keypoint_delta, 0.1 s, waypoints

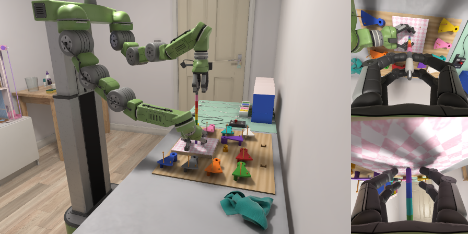R 92 479 1112, 26 61 75, -94 -1 33, 45, tips 18 -31 146, 18 29 147, -18 29 147, -18 -29 147. L 109 253 1104, 0 100 0, 27 0 96, 6, tips 18 11 131, 18 -12 131, -18 -6 130, -18 6 130. Base. Camera 1310, 0 31 95, 100 1 0

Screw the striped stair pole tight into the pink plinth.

R498509503505502497497502500t500499500i500503501m500500500r500500500 L493500488510500485490500514t500486491i500520487m500517487r500482487 B500500501
